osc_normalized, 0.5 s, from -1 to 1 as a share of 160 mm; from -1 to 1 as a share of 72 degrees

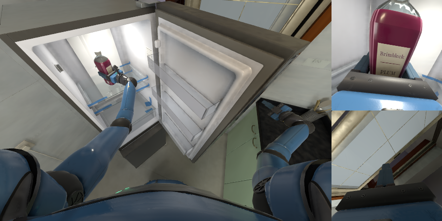R 617 -652 354, 95 24 -21, -30 44 -85, 0. L 778 445 468, 43 90 10, 90 -43 -1, 73. Base. Head 2 53. Camera 107 3 914, 60 2 -80, 3 -100 0

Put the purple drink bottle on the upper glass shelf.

[0.000, 0.000, 0.000, 0.000, 0.000, 0.000, 1.00, 0.014, 0.019, -0.077, 0.001, 0.001, 0.007, -0.49, 0.000, 0.000, 0.000, 0.000, 0.000]
